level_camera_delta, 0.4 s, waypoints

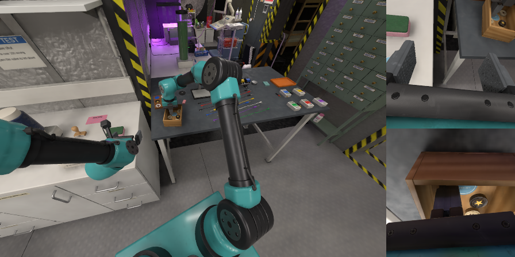R -150 580 670, -1 100 2, 98 1 21, 0. L -294 455 361, -8 39 92, 100 0 9, 94. Camera 604, 0 75 66, 100 0 0

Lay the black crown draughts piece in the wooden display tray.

R505502494500500500501
